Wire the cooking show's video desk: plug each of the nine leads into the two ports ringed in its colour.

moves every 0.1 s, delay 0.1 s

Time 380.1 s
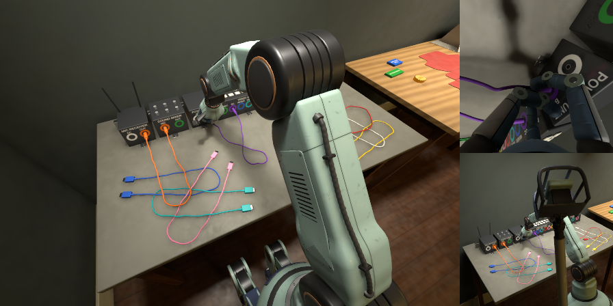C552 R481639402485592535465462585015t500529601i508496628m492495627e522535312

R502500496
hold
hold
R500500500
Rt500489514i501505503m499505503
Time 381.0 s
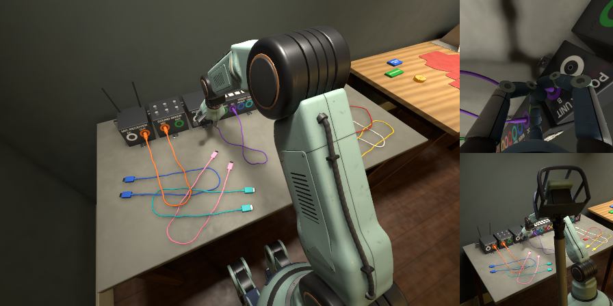C552 R481639401485592535465462585007t500502624i515507632m486508632e522534312

R502501497t500478509i498500500m501499500
R503498495t500480508i496497499m503496499
R504491490t500483507
R506482486t500488505
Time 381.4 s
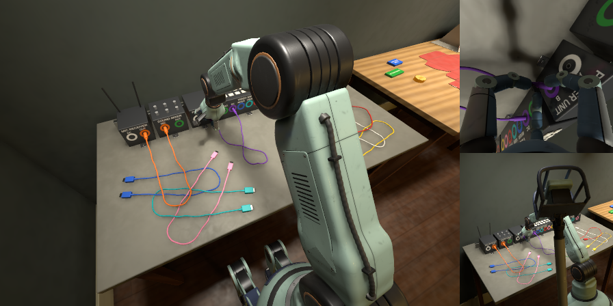C552 R481637400485592535465462585026t500480631i518511633m482512633e523533311

R511473482500498500500t500495503
R517471477499496500500t500507499
R525478472497493499500t500511497
R533485469496490498500t500511497
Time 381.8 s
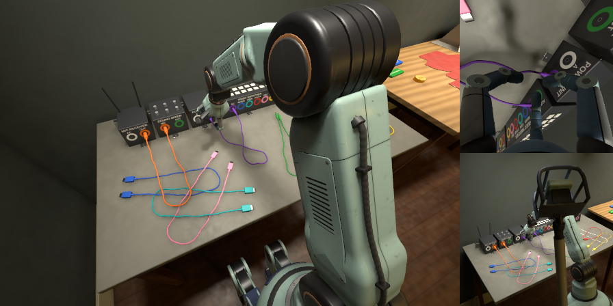C552 R486627393484592535462462584030t500470636i517510633m483510633e528525302

R540490467495486497500t500506498
R547492466494482496500
R551493472494478495500
R552495480493475494500
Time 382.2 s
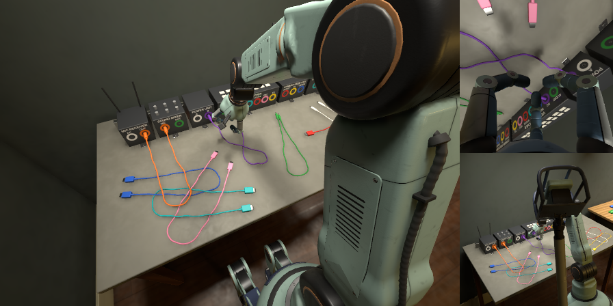C552 R503622378481595525444469577023t500481633i517510633m483510633e536516291

R553497488493473492500
R551500495493472491500
R546502503494473491500
R541503511496474492500
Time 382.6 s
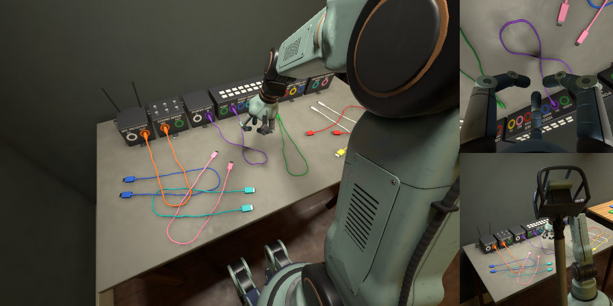C552 R525620371484598509416481551023t500481633i517510633m483510633e541515290

R533506523497476492500
R526510533498478491500
R522514537499481492500
R522517534500485494500
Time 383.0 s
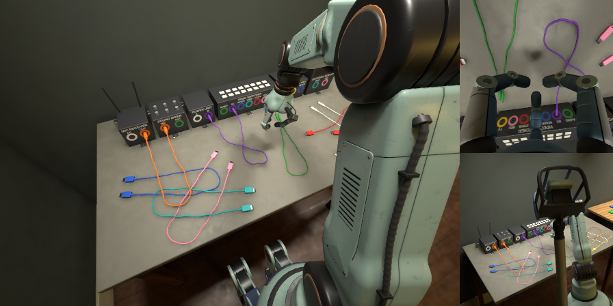C552 R541623380494600500402494517023t500481633i517510633m483510633e544521302

R527522523500490496500
R531525512500495498500
R525520504
R516513500
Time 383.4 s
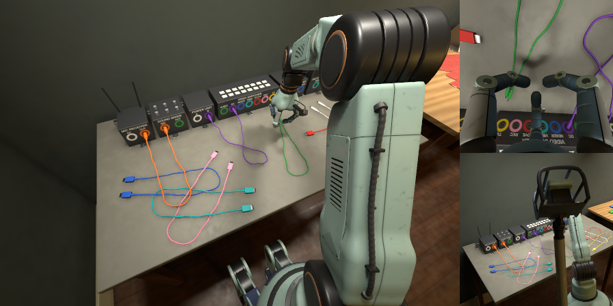C552 R552632390499600498400499501023t500481633i517510633m483510633e547530313

R507506499
hold
hold
hold
R500500500
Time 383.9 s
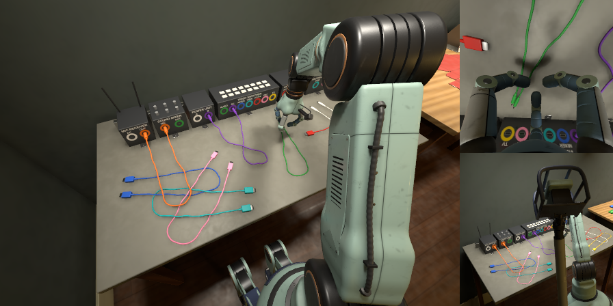C552 R557635390499600499400499501023t500481633i517510633m483510633e548531314

R500504499
R500512496501502500500
R500521493501504499500
R500529493500504499500
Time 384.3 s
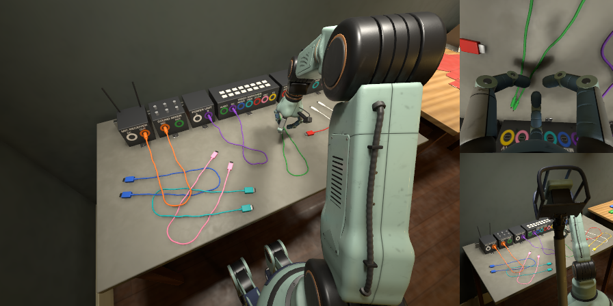C552 R557639389500600500400500503023t500481633i517510633m483510633e548531315

R499528495500503500500
R499519497
R500509499
hold
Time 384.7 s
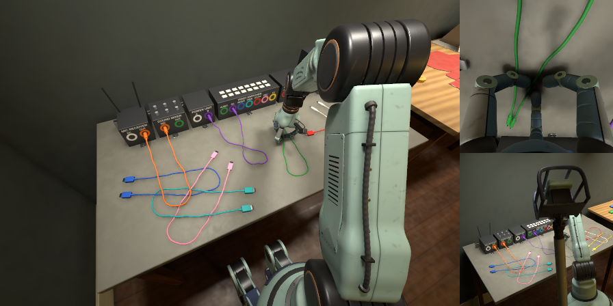C552 R556649387500600499400500507023t500481633i517510633m483510633e548534317

hold
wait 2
R500501500t500504500i495498500m505498500
hold
Rt500504500i496498500
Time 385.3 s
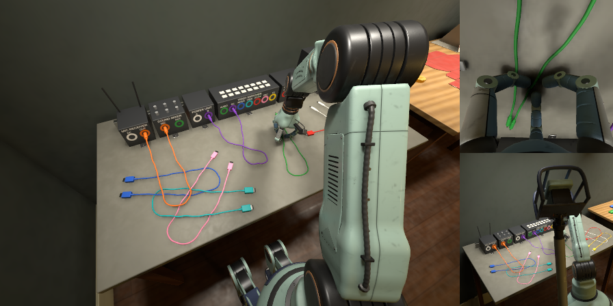C552 R557649387500600500400500507019t500482633i515509633m485509633e548534318

Rt500504500i496497500m504497500
Rt500504500i496497500m504497500
Rt500504500i496497500m504497500
Rt500504500i496497500m504498500
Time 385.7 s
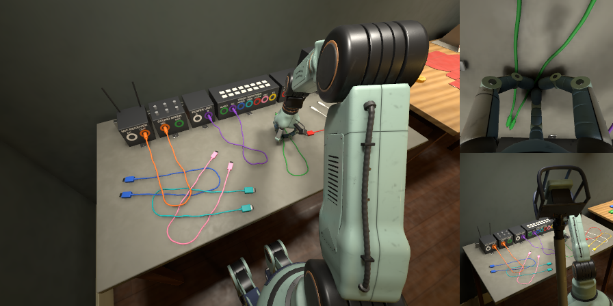C552 R557649387500600500400500507008t500487633i510506633m490506633e548534318

Rt500504500i496498500m504498500
Rt500505500i496498500m504498500
R500500500t500505500i495497500m505497500
R500498500t500506499i499500499m505497499
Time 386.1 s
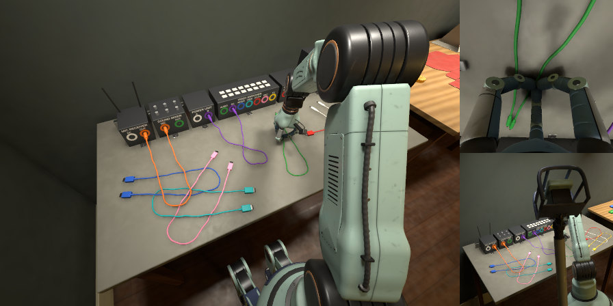C552 R557649387500600500400500507002t500491634i508505634m493505634e548534318

R500494500t500501499m504498499
R500488500t500505496i494497495m505496495
R500481500t500507495i491494494m508495493
R500477500t500509494i490493493m510494491
